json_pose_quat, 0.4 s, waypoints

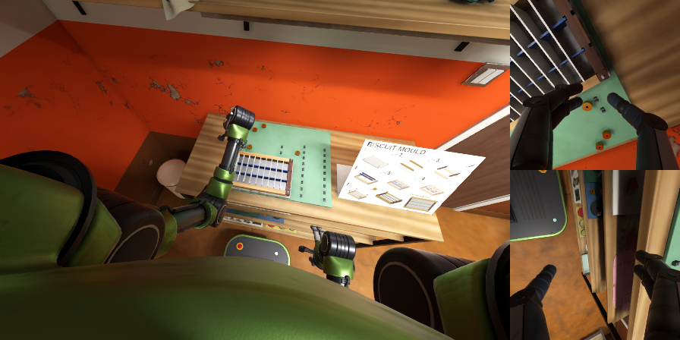R 192 -222 833, 39 0 -92, 92 1 39, 114, tips 0 -67 146, 12 65 147, -12 65 147. L 571 194 930, 0 0 -100, 59 81 0, 35, tips 0 26 145, 12 -26 147, -12 -25 147. Base. Camera 94 11 1614, 45 8 -89, 18 -98 0
{"right": {"position": [0.192, -0.222, 0.833], "rotation": [0.140, 0.690, 0.696, 0.142], "gripper": 0.114, "thumb": [0.000, -0.067, 0.146], "index": [0.012, 0.065, 0.147], "middle": [-0.012, 0.065, 0.147]}, "left": {"position": [0.571, 0.194, 0.930], "rotation": [0.001, 0.311, 0.951, 0.000], "gripper": 0.035, "thumb": [0.000, 0.026, 0.145], "index": [0.012, -0.026, 0.147], "middle": [-0.012, -0.025, 0.147]}, "base": [0.000, 0.000, 0.000]}

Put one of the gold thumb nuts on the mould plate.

{"right": {"position": [0.258, -0.207, 0.855], "rotation": [0.161, 0.620, 0.740, 0.207], "gripper": 0.082, "thumb": [0.000, -0.049, 0.146], "index": [0.012, 0.048, 0.147], "middle": [-0.012, 0.047, 0.147]}, "left": {"thumb": [0.000, 0.027, 0.145], "middle": [-0.012, -0.025, 0.146]}}
